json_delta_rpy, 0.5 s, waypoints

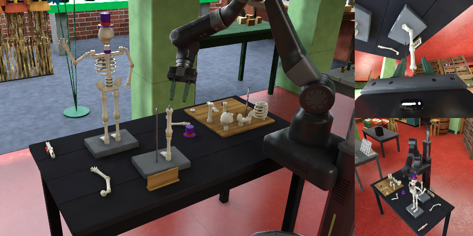R 437 348 265, -39 46 -79, -77 -64 1, 41. Base. Camera -631 1096 814, 74 -52 -44, -56 -83 3

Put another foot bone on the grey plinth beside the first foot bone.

{"arm": {"position": {"x": 106.6, "y": -161.9, "z": -63.0}, "rotation": {"roll": -0.2, "pitch": -0.2, "yaw": 1.5}}, "base": {"forward": 0.0, "left": 0.3, "turn_left": 0.0}}
